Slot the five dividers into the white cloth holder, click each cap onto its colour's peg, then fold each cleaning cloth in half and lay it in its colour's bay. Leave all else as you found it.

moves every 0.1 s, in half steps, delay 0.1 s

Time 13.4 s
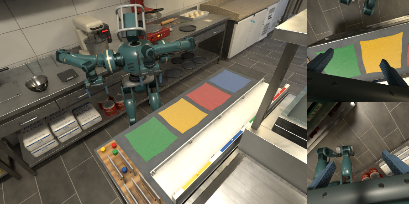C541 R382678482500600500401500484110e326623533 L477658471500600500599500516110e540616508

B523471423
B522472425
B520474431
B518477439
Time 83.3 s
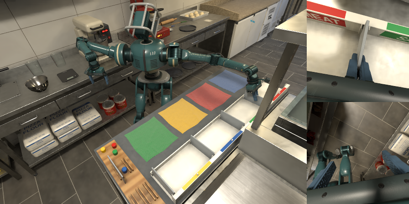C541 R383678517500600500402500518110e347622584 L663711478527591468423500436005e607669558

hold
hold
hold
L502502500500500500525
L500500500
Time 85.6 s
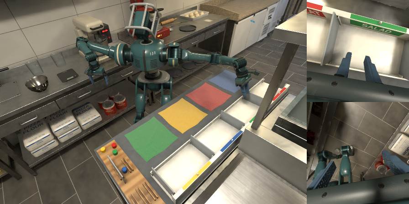C541 R383678517500600500402500518110e347622584 L634691471528590467423500436030e608667558

L403498473
L405498473
L406498471e502480468
L405498473e500480464
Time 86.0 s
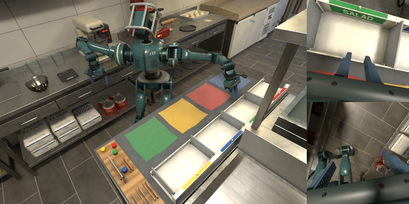C541 R383678517500600500402500518110e347622584 L614691465528591468423501436030e608663554

L405498473
L405498475
L405498473
L407498473
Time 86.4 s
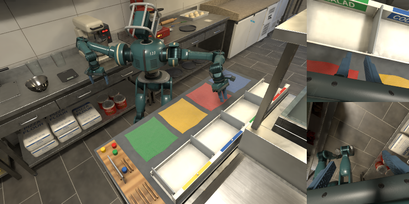C541 R383678517500600500402500518110e347622584 L594690459528590467423500436030e608655544

L408498471
L408498469
L409500465
L409502461e465444425
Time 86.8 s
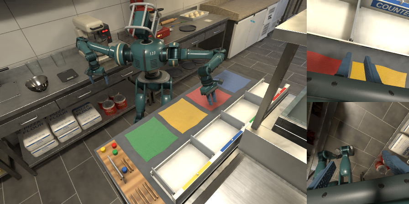C541 R383678517500600500402500518110e347622584 L575690452528590468423501436030e604645530

L412504458e457446423
L412502456e451452424
L412504458e442456425
L410502458
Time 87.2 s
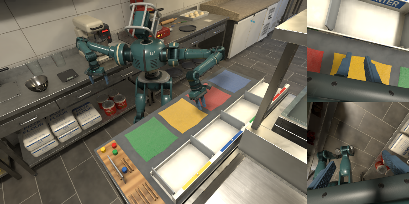C541 R383678517500600500402500518110e347622584 L557691443528590468423500436030e594634514

L410502458
L410504456
L412504456
L412502458
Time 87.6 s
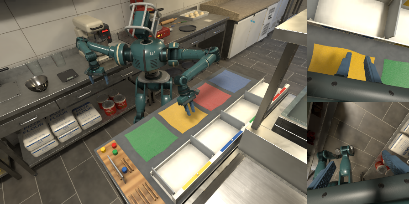C541 R383678517499600500402500518110e347622584 L539691434528590468423501436030e579629500

L412502458
L412502458
L412502458e414496458
L412502458e409500461
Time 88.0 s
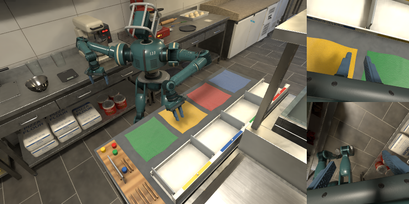C541 R383678517499600500402500518110e347622584 L520692425528590468423501436030e562629489

L410504458500502502500e408506467
L414504458
L429502465
L448500474
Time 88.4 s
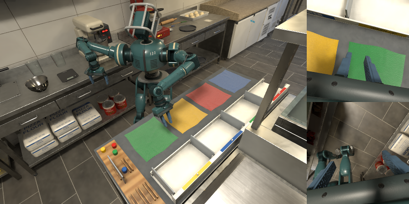C541 R383678517500600500402500518110e347622584 L503692416527591468423500436030e543631483

L472502485
hold
L500500500
hold
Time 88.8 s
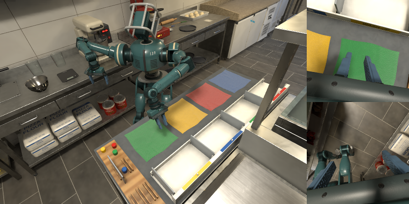C541 R383678517500600500402500518110e347622584 L500692414527591467423500437030e539632482

B501499500
B503497500
B508493500
B515488500
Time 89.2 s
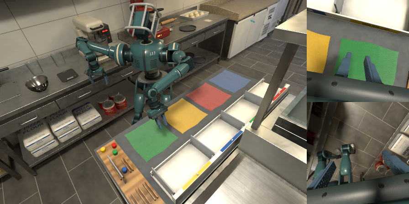C541 R382678516499600500402500518110e346622583 L498692413527591467423500437030e538632481

B521482500
B527477500
B531472500
B536469500
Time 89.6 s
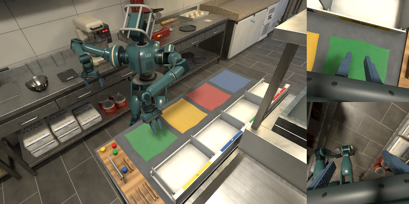C541 R371678508499600500402500518110e335622574 L487692405527591467423500437030e527632473

B539466500
B542464500
B543463500
B544462500
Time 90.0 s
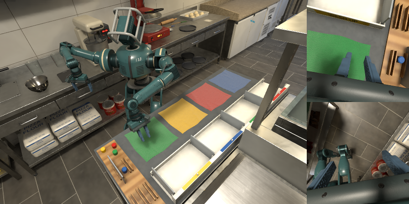C541 R353678494500600500402500518110e317622560 L470692390527591467423500437030e509632459

B544462500
B543462500
B542464500
B539467500
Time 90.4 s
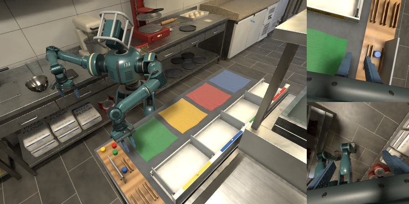C541 R334678479500600500402500518110e298622545 L451692375527591467423500437030e491632444

B535470500
B531473500
B526477500
B521482500
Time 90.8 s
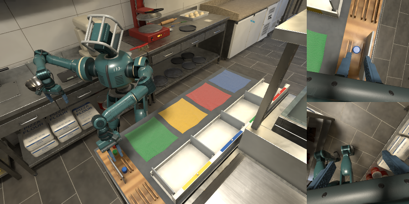C541 R320678468500600500402500518110e285622534 L437692364527591467423500437030e477632433

B514488500
B508493500
hold
hold
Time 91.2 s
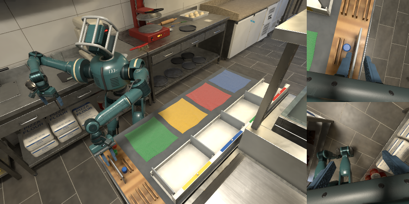C541 R316678464500600500402500518110e280622531 L433692361527591467423500437030e472632429

hold
hold
hold
L502510498
L505520497
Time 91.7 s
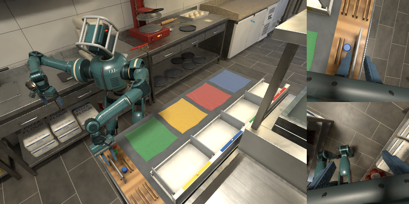C541 R317678464500600500402500518110e280622531 L433692361527591467423500437030e473632429

L507530497
L507536495
L505538495
L505540495
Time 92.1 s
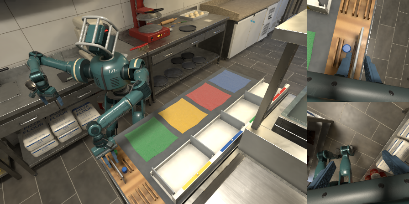C541 R317678464500600500402500518110e280622531 L434699360527591467423500437030e473635429

L505540497
L504540499
L502532498
L500524498
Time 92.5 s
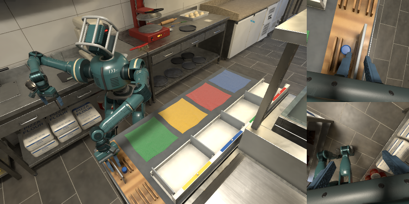C541 R317678464500600500402500518110e280622531 L435707360527591467423500437030e473639428

L500514498
hold
hold
L500500500500500500470
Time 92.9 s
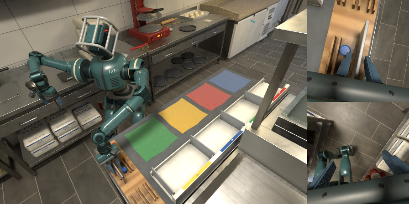C541 R317678464500600500402500518110e280622531 L435710359527591467423500437030e473640428

hold
hold
hold
hold
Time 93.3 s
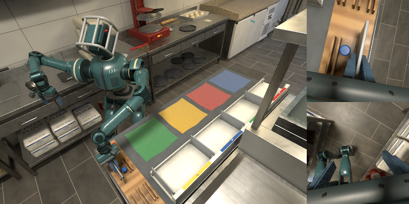C541 R317678464500600500402500518110e280622531 L435710359527591467423500437006e473640428

hold
hold
hold
L500480500
L500456500
